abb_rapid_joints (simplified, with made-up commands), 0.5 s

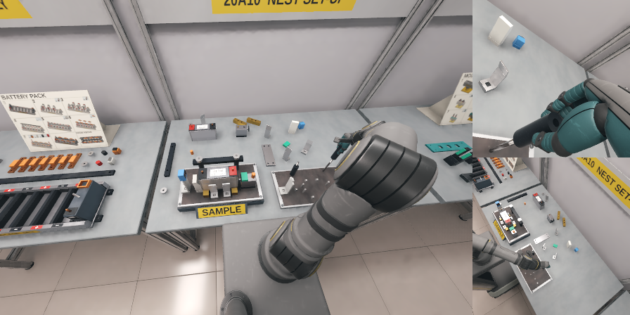R joints 49 11 0 109 26 27 -39, 395 -324 182, 0 -1 -100, 86 -50 0, 16, tips 13 26 105, 18 56 106, 4 54 107. Torso joints 575. Base. Head -6 53. Camera 13 151 690, 60 -6 -80, -10 -100 0
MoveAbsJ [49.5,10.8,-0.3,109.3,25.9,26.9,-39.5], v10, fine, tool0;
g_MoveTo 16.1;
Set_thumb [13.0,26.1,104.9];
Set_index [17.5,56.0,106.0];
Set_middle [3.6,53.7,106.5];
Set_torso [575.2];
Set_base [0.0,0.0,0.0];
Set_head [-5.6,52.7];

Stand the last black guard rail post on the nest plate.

MoveAbsJ [52.2,11.3,1.8,112.2,32.8,22.9,-47.1], v30, fine, tool0;
g_MoveTo 1.5;
Set_thumb [13.5,37.4,101.7];
Set_index [17.1,49.3,104.3];
Set_middle [3.9,47.9,104.5];
Set_base [0.0,0.2,0.0];
